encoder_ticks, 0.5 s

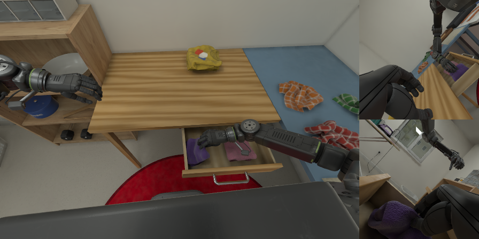R joints 22 62 -61 106 135 -41 -101, 341 -130 754, 1 52 -85, 2 85 52, 1, tips 12 35 104, 20 47 106, 3 49 107, -11 41 103, -23 41 92. L joints 71 75 -74 99 -34 66 95, 451 245 982, 8 -43 -90, 5 90 -43, 31, tips 13 -18 104, 18 -61 105, 3 -61 105, -11 -61 102, -23 -63 91. Torso joints 672. Base. Head -6 57. Camera 122 -7 1333, 54 -5 -84, -10 -100 0
2295,2755,1354,3256,3584,1582,898,1,12,35,104,20,47,106,3,49,107,-11,41,103,-23,41,92,2861,2901,1206,3180,1657,2800,3133,31,13,-18,104,18,-61,105,3,-61,105,-11,-61,102,-23,-63,91,672,0,0,2048,1983,2700

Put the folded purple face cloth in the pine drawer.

2297,2766,1348,3244,3608,1574,873,0,17,62,89,16,28,97,4,37,101,-11,40,102,-23,41,92,2860,2901,1206,3179,1657,2800,3132,30,13,-18,104,18,-61,105,3,-61,105,-10,-61,102,-23,-63,91,672,0,0,2048,1983,2698
